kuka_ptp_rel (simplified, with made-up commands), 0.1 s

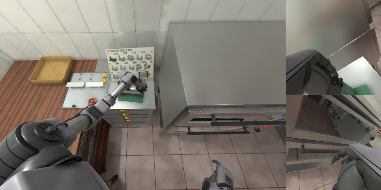R joints -15 6 125 4 -74 4, 390 -291 218, 0 0 -100, 100 0 0, 62, tips 15 -6 124, 25 99 125, 5 44 74, -11 40 66, -27 37 59. L joints 14 22 81 47 -69 -47, 524 358 144, 0 0 -100, -77 64 0, 15, tips 15 -32 124, 22 -63 125, 5 -61 125, -12 -43 56, -28 -40 50. Torso joints 746. Base. Head 43 63. Camera 206 43 939, 33 31 -89, 68 -73 0

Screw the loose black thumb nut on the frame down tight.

R: GRIP(62.5)
L: PTP_REL {A1 0.66, A2 -0.03, A3 -0.89, A4 0.39, A5 -1.04, A6 -2.49}
L: GRIP(0.6)
